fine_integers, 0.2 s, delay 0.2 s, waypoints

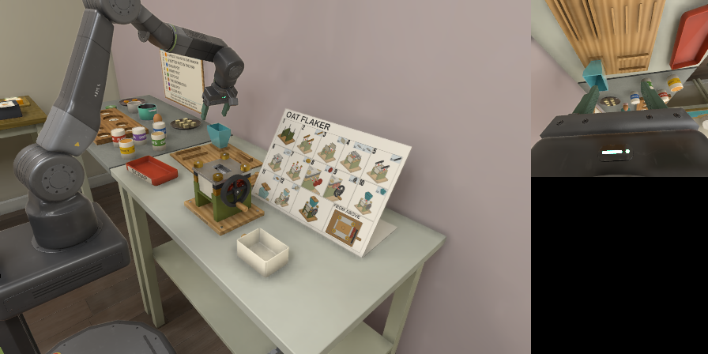R 623 146 1057, 2 50 -86, -100 6 1, 76. Base. Camera -20 -872 1431, 59 66 -47, 76 -65 2
62308,14552,105715,-18589,19831,5176,7596,0,0,0

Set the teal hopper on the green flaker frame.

69355,20148,102122,-18569,19804,5128,7596,-4,-5,0
